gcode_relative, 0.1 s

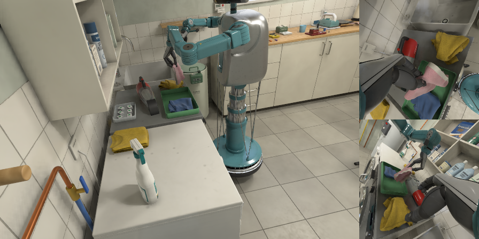R 396 -200 1120, 14 28 -95, 43 85 32, 78, tips 15 0 125, 21 93 125, 4 93 125. L 441 76 1083, -39 13 -91, -89 21 41, 0, tips 15 -38 125, 21 -51 126, 5 -49 126. Base. Camera 300 1499 1555, 9 -84 -53, -99 -4 -10

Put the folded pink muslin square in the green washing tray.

T1 G91 G1 X0.0 Y0.0 Z0.0 A0.0 B0.0 C0.0 S77.8
T2 G91 G1 X-7.2 Y0.1 Z-4.5 A-0.2 B0.1 C2.4 S0.0
